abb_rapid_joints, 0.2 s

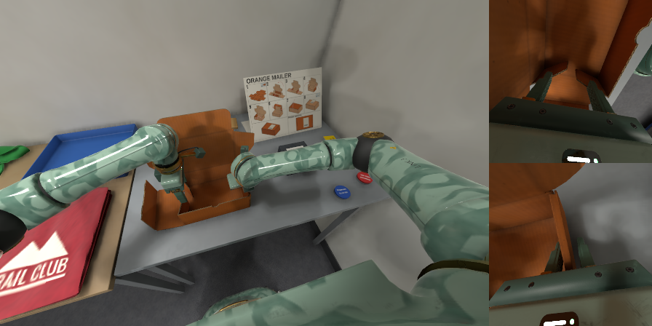R joints 74 31 -95 108 68 -96 112, 486 -111 30, 42 -4 -91, 2 -100 5, 26. L joints 75 26 -78 97 107 -115 15, 477 96 90, 1 0 -100, -100 2 -1, 67. Torso joints 317. Base. Head -16 49. Camera 148 -22 549, 63 -18 -76, -27 -96 0
T_ROB_R: MoveAbsJ [73.8,30.7,-95.0,108.3,68.0,-95.8,112.2], vmax, fine, tool0;
T_ROB_R: g_MoveTo 26.1;
T_ROB_L: MoveAbsJ [75.4,26.0,-78.3,96.9,107.4,-114.6,14.7], vmax, fine, tool0;
T_ROB_L: g_MoveTo 67.5;
Set_torso [316.7];
Set_base [0.0,0.0,0.0];
Set_head [-15.6,49.1];

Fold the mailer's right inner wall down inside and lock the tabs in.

T_ROB_R: MoveAbsJ [75.8,27.8,-97.7,106.6,71.0,-101.9,115.5], vmax, fine, tool0;
T_ROB_R: g_MoveTo 25.8;
T_ROB_L: MoveAbsJ [74.9,26.2,-78.4,96.8,107.0,-114.4,14.4], vmax, fine, tool0;
T_ROB_L: g_MoveTo 68.4;
Set_torso [315.3];
